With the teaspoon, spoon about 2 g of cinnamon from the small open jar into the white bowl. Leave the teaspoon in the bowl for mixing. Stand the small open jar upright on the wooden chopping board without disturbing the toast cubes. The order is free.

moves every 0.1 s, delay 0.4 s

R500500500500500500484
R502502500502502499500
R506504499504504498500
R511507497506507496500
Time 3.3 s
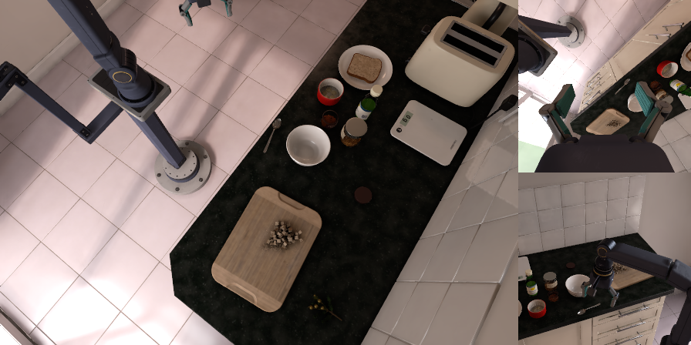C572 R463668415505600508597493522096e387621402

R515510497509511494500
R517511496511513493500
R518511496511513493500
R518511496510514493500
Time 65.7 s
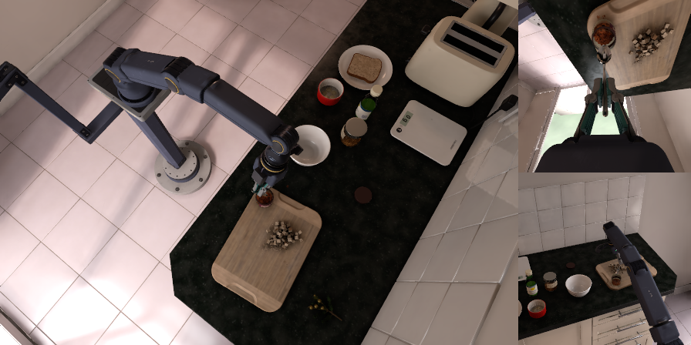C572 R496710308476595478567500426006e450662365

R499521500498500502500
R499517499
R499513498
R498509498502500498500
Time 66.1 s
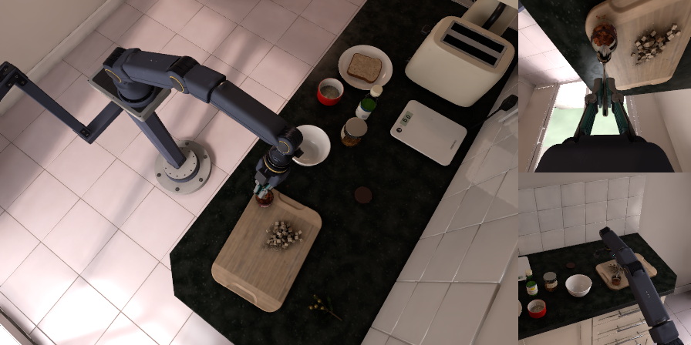C572 R497717308470592473567500426006e453664366

R497505497504500495500
R496503496506500493500
R495502495508500491500
R494503495509500491500
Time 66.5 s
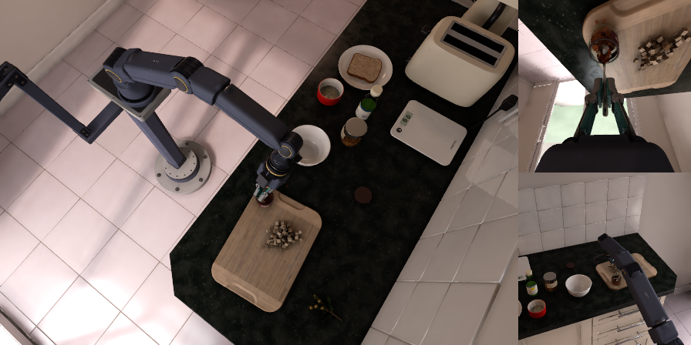C572 R496726308469591472567500426006e454665367

R495503496509500491500
R497503497509500491500
R498504498509500490500
R500505499509500490500
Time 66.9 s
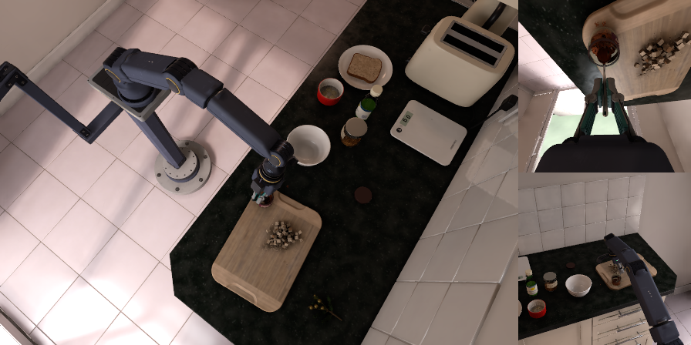C572 R494727306480596481567500426006e448660362

R500505500509500491500
R499503499508500491500
R497501498508500492500e485498486
R496499497508500492500
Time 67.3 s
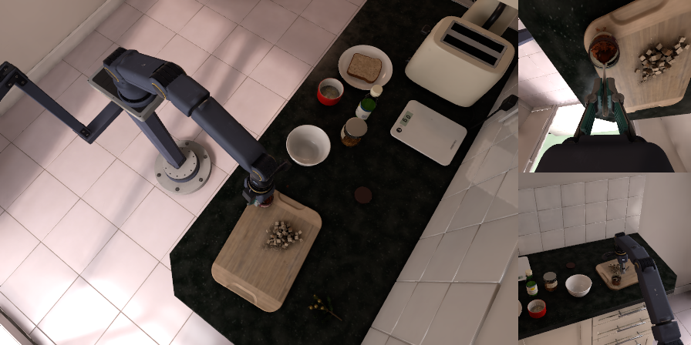C572 R493729305492599493567500426006e443659358

R495498496507500492500
R495498495507500492500
R495499494507500492500
R494500494508500492500
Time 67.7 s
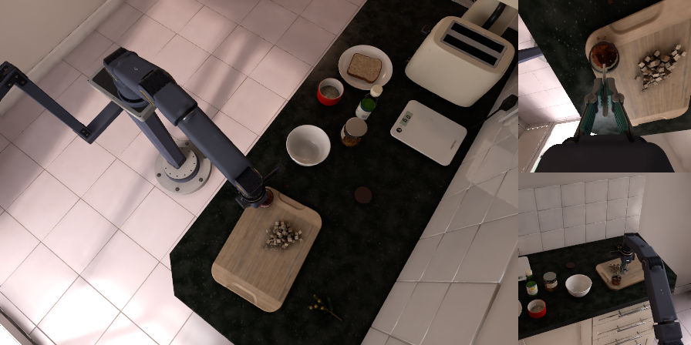C572 R492730304507599507567500426006e436658351

R494499495508500492500
R493498494510500490500
R492498493511500488500
R493499493512500487500
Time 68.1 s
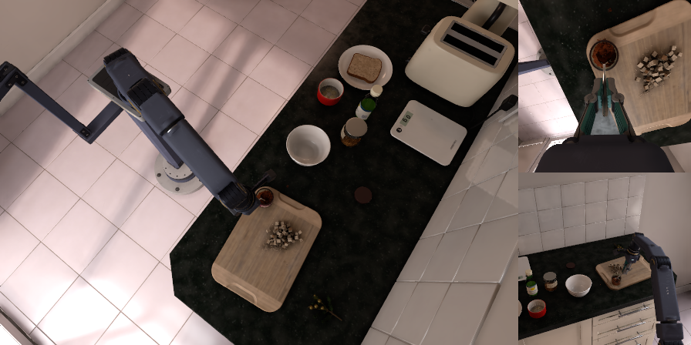C572 R490730302520596518567500426006e430659346

R494498494512500487500
R494499495512500487500
R495499496512500488500
R496499497510500490500
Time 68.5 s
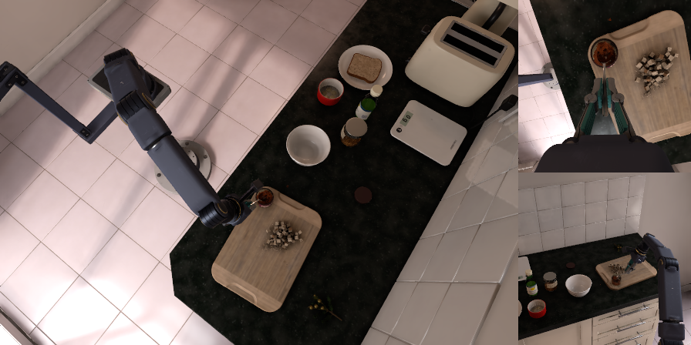C572 R487729299533590530568500426006e425662341

R497499497507500493500
R499500498504500496500
hold
hold
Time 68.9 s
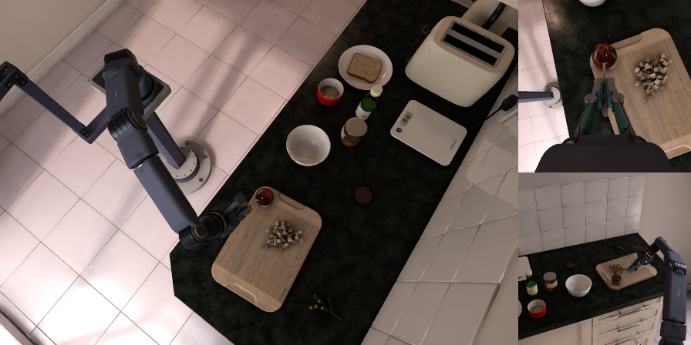C572 R485728297549575545567500426006e418670333

hold
hold
hold
hold
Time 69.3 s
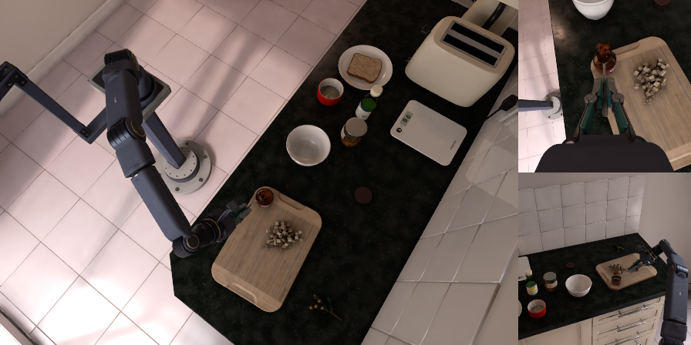C572 R484728296554568550568500426006e416674331

hold
hold
hold
R505499507500502500500
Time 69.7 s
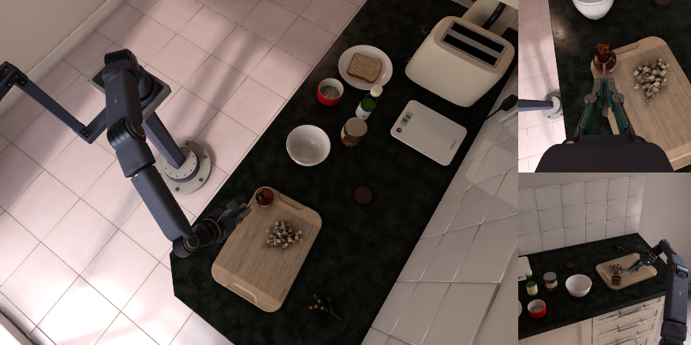C572 R484728296554568550568500426006e416674331

R512499515500505500500
R518498522500508499500
R523498528500510498500
R525498531501511499500
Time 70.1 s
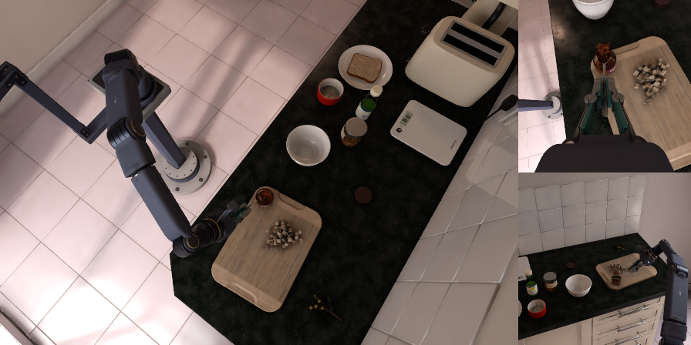C572 R484728297554568549567500426006e416672332

R525498531501511499500
R524498530500511499500
R524498531500511499500
R525498531501511499500e501484513
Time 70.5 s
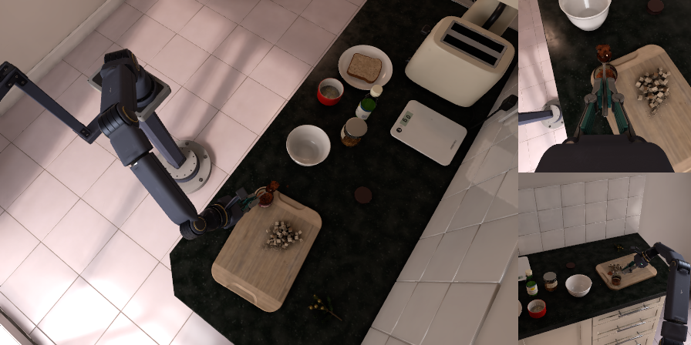C572 R493728307561567542557499418006e415660338

R525498530501511498500
R524498530501511498500
R524498531501511499500
R524498531500511499500
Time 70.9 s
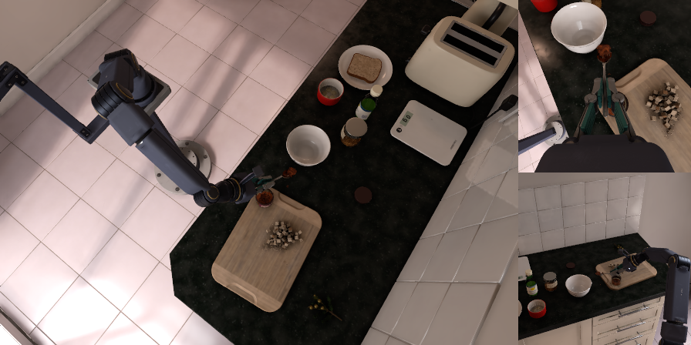C572 R504727321568566531542499409006e416651345

R524498530500510499500
R519498524500508499500
R513499517501506499500
R507499508
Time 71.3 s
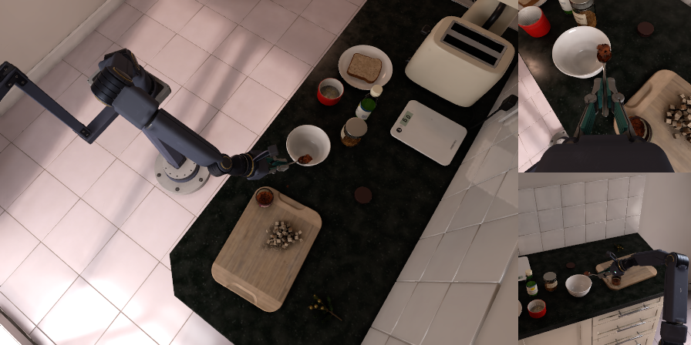C572 R516726334574564520526500404006e419647350

hold
hold
hold
hold
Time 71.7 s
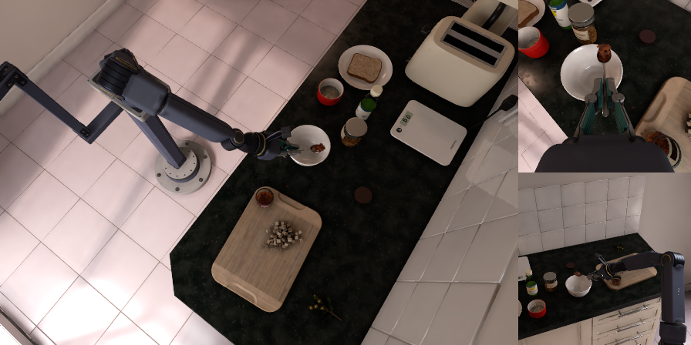C572 R523726343577563512516500401006e421646352

R500500500
R500502500498499500500
R500504500495497499500
R500507500492494498500
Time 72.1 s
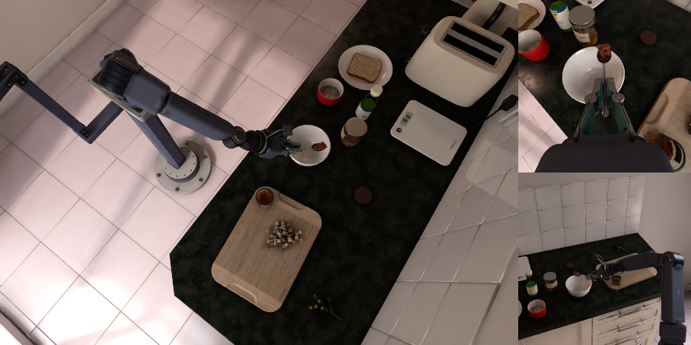C572 R523726344577563512515500401006e421646352

R500511500489490498500
R500510500481484497500
R500505499471477495500
R500501500465472494500
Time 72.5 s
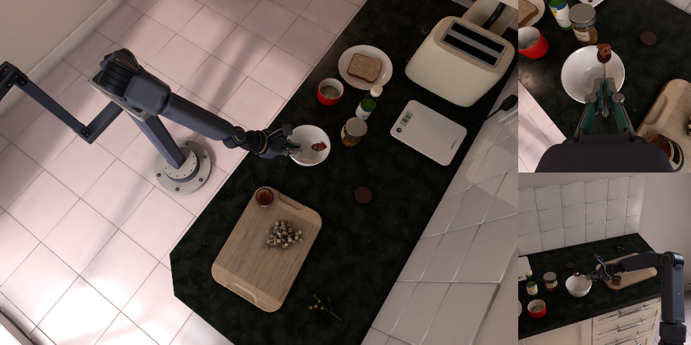C572 R523727344577563511519495402006e421648350

R500500500464470494500
R500500500463469494500
R500500500463469494500
R501499500463470494500
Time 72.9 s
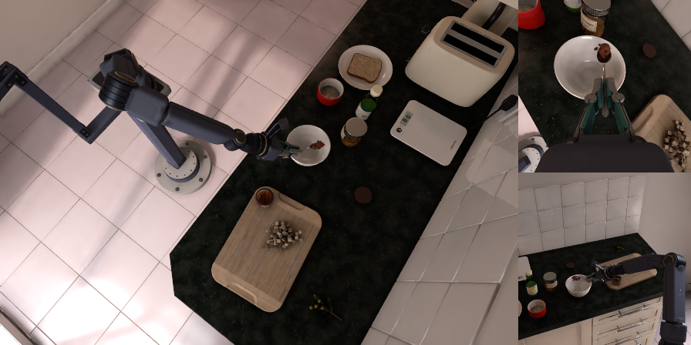C572 R523730344577563511544461419006e419652346

R500499500463470494500
R500500500465471494500
R500500500469474495500
R500500500476480496500
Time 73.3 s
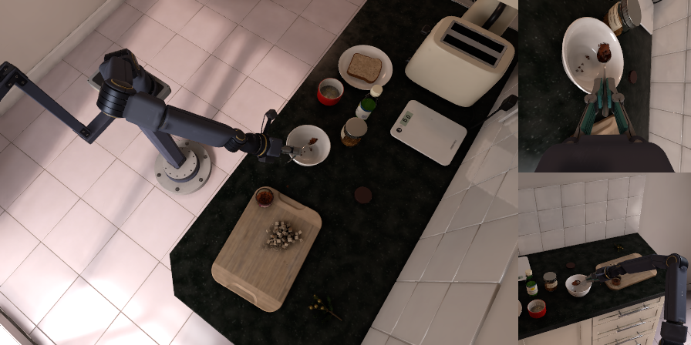C572 R523730344577563512563429470006e418653344

R500500500484487497500
R500500500496496499500
R500500500510508502500
R500500500522518504500
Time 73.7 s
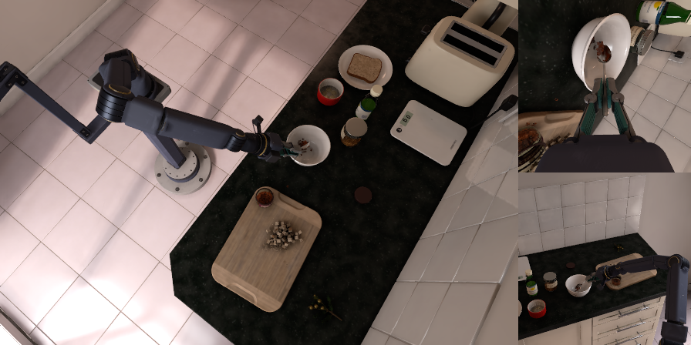C572 R523730344577563512555426537006e416655342

R500500500531526505500
R500500500536530506500
R500500500537530506500
R500500500537530506500
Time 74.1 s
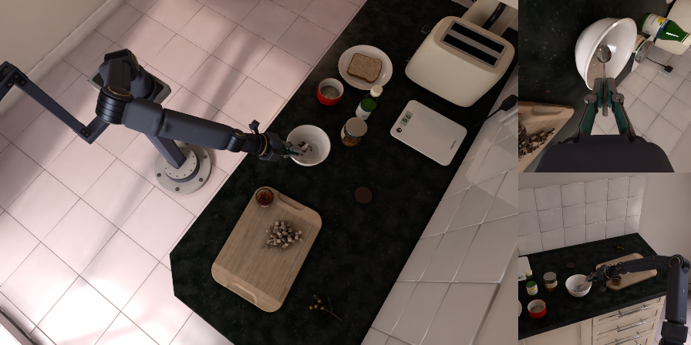C572 R523730344577563512552428546006e416655342

R500500500537530506500
R500500500536530506500
R500500500537531506500
R500502501529526508500
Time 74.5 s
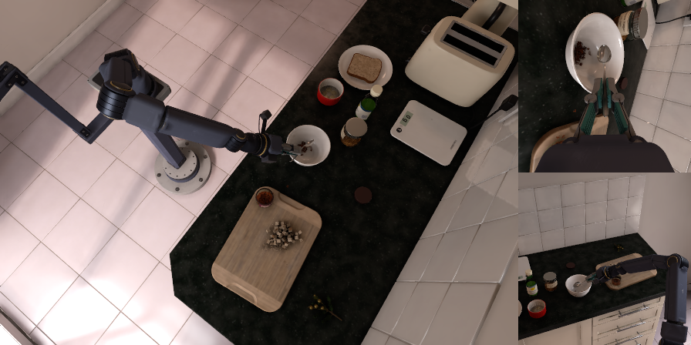C572 R523730344577563512563428472006e418653344

R500504504515516512500
R499503505506510514500
R499502505503508514500
R500502504502508514500
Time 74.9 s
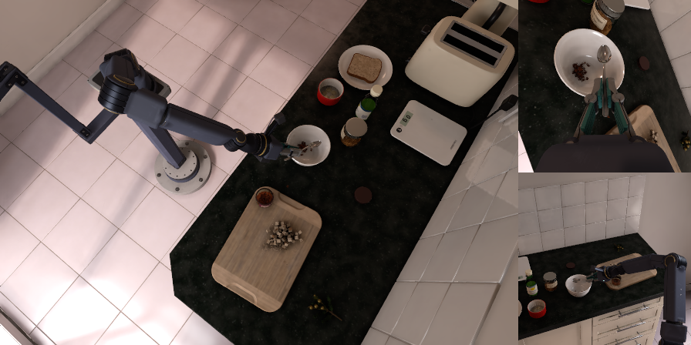C572 R523730343577563511541465416006e421650348

R500503504502508515500
R499504504503508515500
R499504505503508514500
R499504505503508514500
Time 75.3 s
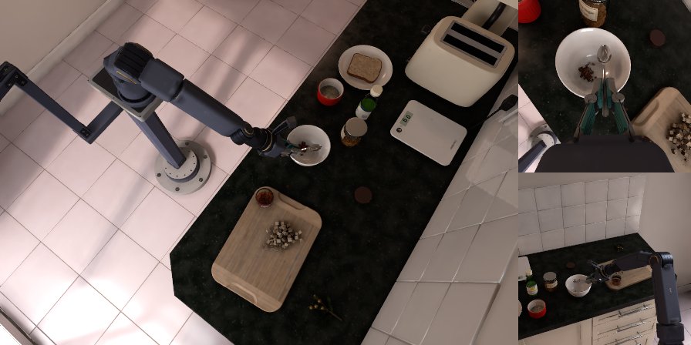C572 R523732345566575508533481408006e431643363

R500504504502507514500
R501504504502506513500
R501505504501505512500
R502506502500504510500
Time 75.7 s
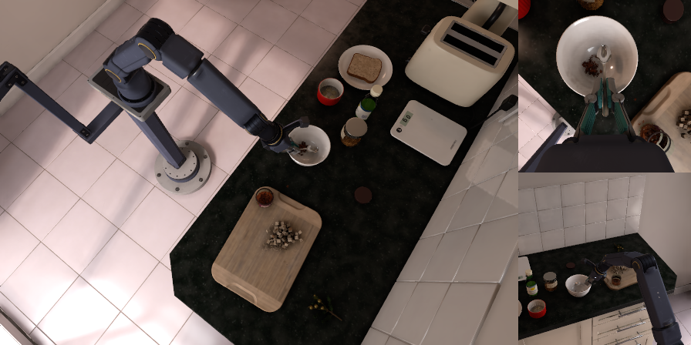C572 R523733348547588505524493403006e443644378

R503505501500502507500
R502503501
R501502500500500501500
hold
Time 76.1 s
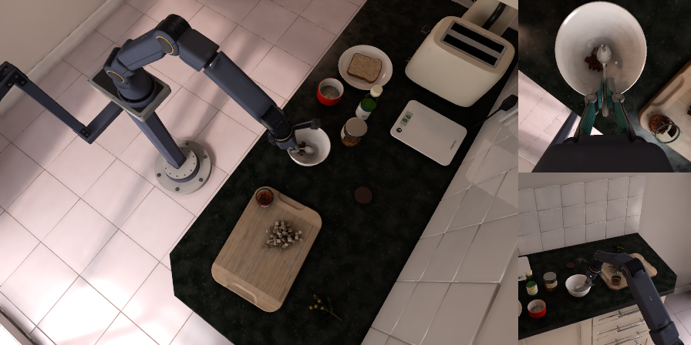C572 R523735349531595504517499401006e449648382

hold
R500499500
hold
hold
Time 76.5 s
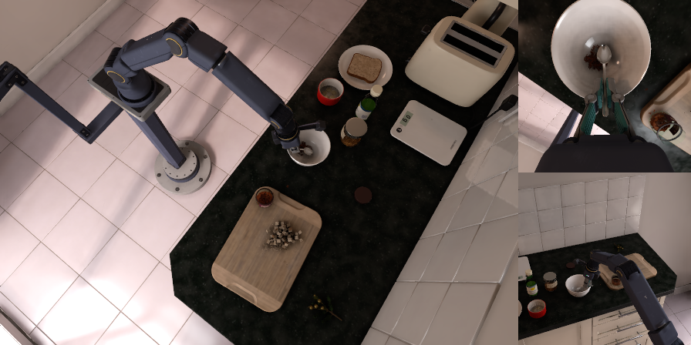C572 R524736350524597504515500401006e452651383

hold
hold
R500500500500500500520
hold
hold
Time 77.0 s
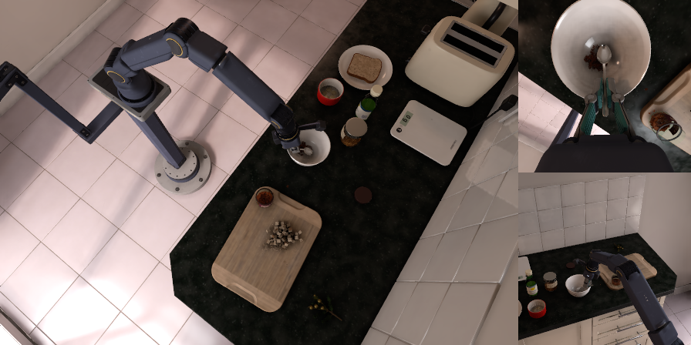C572 R524736350524597504515500401006e452651383

hold
hold
hold
hold
hold
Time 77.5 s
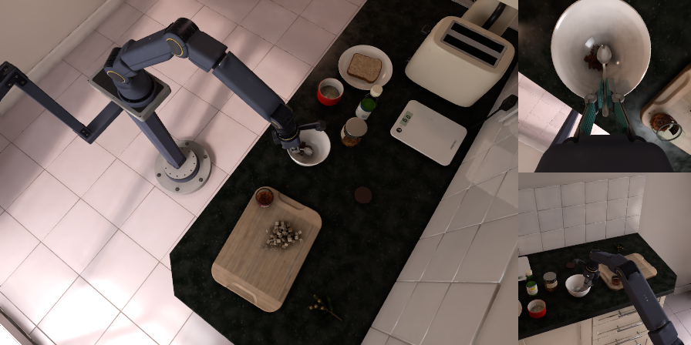C572 R524736350524597504515500401008e452651383

hold
hold
R499493500500500500506
R497484499
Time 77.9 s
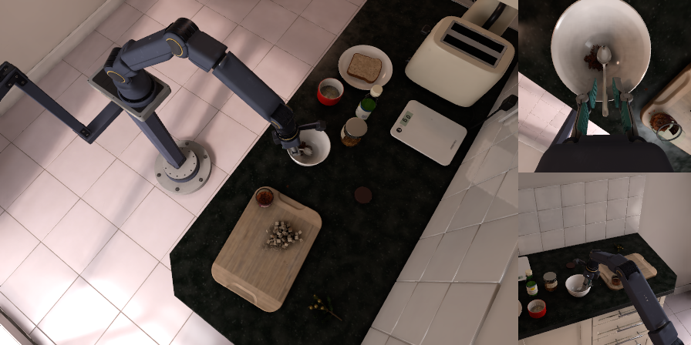C572 R524736350524597504515500401026e452651383

R494475499
R491469501500500500534
R486465504
R481465506
R476466508
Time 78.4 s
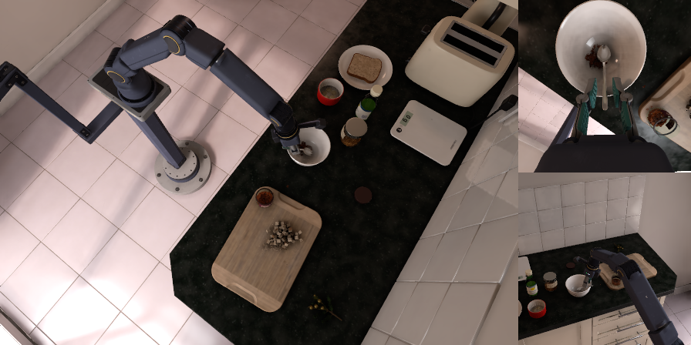C572 R523730349525597504515500401026e449648384

R474467510
R478473509
R485481506
R492490503
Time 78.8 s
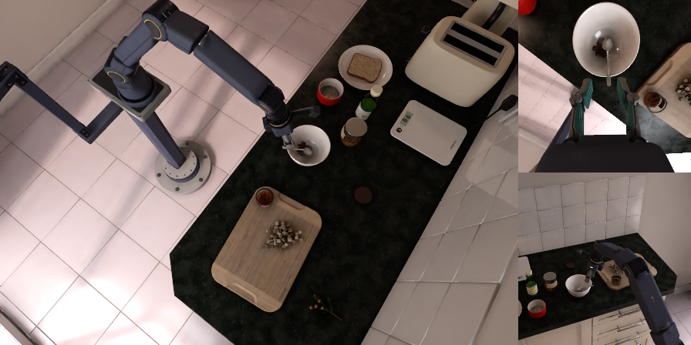C572 R516716351525597503515500401046e443641387

hold
hold
hold
hold
